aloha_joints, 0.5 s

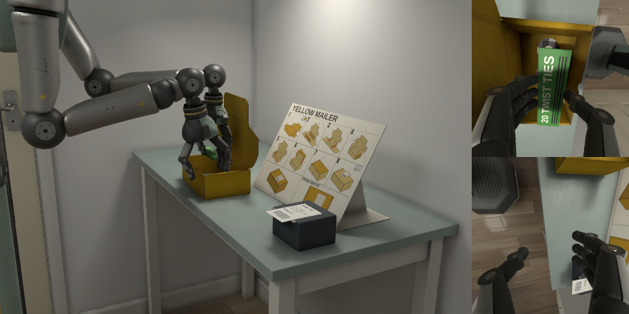R joints -9 2 -2 117 6 -98 -8, 442 -237 145, 18 0 -98, 98 8 18, 72, tips 0 -46 145, 23 43 147, 0 44 147, -23 44 147. L joints 22 -9 -27 76 16 -101 13, 544 17 127, -3 0 -100, -100 -1 3, 40, tips 0 30 145, 23 -27 147, 0 -27 147, -23 -27 147. Torso joints 924. Base. Camera 54 -1443 526, 35 90 -27, 93 -36 0
[0.387, -0.157, -0.469, 1.319, 0.279, -1.762, 0.229, 0.32, 0.000, 0.030, 0.145, 0.023, -0.027, 0.147, 0.000, -0.027, 0.147, -0.023, -0.027, 0.147, -0.153, 0.032, -0.040, 2.048, 0.111, -1.711, -0.146, 0.57, 0.000, -0.046, 0.145, 0.023, 0.043, 0.147, 0.000, 0.044, 0.147, -0.023, 0.044, 0.147, 0.924, 0.000, 0.000, 0.000]

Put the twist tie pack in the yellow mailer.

[0.405, -0.153, -0.445, 1.112, 0.253, -1.586, 0.226, 0.20, 0.000, 0.019, 0.142, 0.023, -0.021, 0.146, 0.000, -0.022, 0.146, -0.023, -0.022, 0.146, -0.154, 0.031, -0.039, 2.049, 0.111, -1.711, -0.147, 0.56, 0.000, -0.045, 0.145, 0.023, 0.044, 0.147, 0.000, 0.044, 0.147, -0.023, 0.044, 0.146, 0.924, 0.000, 0.000, 0.000]
